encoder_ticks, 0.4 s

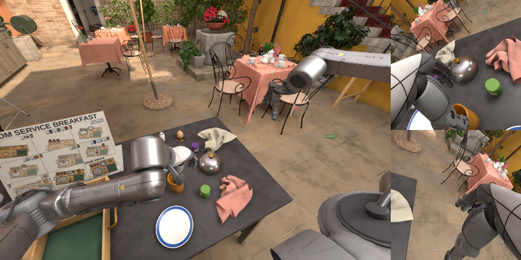R joints 56 104 -60 101 -103 54 -132, 559 -540 1084, 1 0 -100, 91 -42 0, 104, tips 9 -10 133, 25 112 135, 7 113 135, -11 113 131. L joints 54 23 -66 133 35 -89 51, 437 -101 983, -1 1 -100, -59 80 1, 65, tips 12 -10 134, 26 -91 136, 7 -91 135, -11 -44 71. Torso joints 760. Base. Head -20 41. Camera 134 -32 1466, 70 -26 -66, -34 -94 0
2682,3229,1367,3199,881,2664,544,104,9,-10,133,25,112,135,7,113,135,-11,113,131,2665,2308,1296,3559,2452,1036,2630,65,12,-10,134,26,-91,136,7,-91,135,-11,-44,71,760,0,0,2048,1820,2517

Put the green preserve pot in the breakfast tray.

2683,3229,1368,3200,880,2665,545,104,9,-10,133,25,112,135,7,113,135,-11,113,131,2657,2207,1215,3469,2388,1094,2605,64,12,-11,134,26,-91,136,7,-91,135,-11,-44,71,760,0,0,2048,1822,2517
